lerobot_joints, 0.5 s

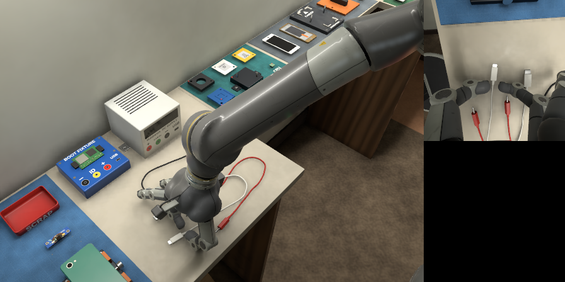R joints 46 55 68 116 133 -53 -101, 567 108 5, 11 20 -97, 98 -20 7, 14, tips 0 -20 158, 30 125 157, 0 18 160, -30 125 157. Torso joints 669. Camera 251 394 754, 43 -52 -74, -77 -64 0
{"j1.pos": 46.4, "j2.pos": 54.9, "j3.pos": 68.5, "j4.pos": 116.2, "j5.pos": 132.6, "j6.pos": -52.9, "j7.pos": -100.9, "grip.pos": 9, "thumb_x.pos": 0.0, "thumb_y.pos": -20.0, "thumb_z.pos": 157.7, "index_x.pos": 30.3, "index_y.pos": 124.5, "index_z.pos": 157.0, "middle_x.pos": 0.0, "middle_y.pos": 17.6, "middle_z.pos": 160.0, "ring_x.pos": -30.3, "ring_y.pos": 125.1, "ring_z.pos": 156.6, "t1.pos": 669.1}

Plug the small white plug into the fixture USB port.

{"j1.pos": 46.2, "j2.pos": 55.2, "j3.pos": 68.1, "j4.pos": 116.1, "j5.pos": 132.1, "j6.pos": -52.6, "j7.pos": -100.8, "grip.pos": 3, "thumb_x.pos": 0.0, "thumb_y.pos": -16.0, "thumb_z.pos": 158.2, "index_x.pos": 30.3, "index_y.pos": 124.7, "index_z.pos": 156.9, "middle_x.pos": 0.0, "middle_y.pos": 13.1, "middle_z.pos": 160.0, "ring_x.pos": -30.3, "ring_y.pos": 124.7, "ring_z.pos": 156.9, "t1.pos": 669.0}
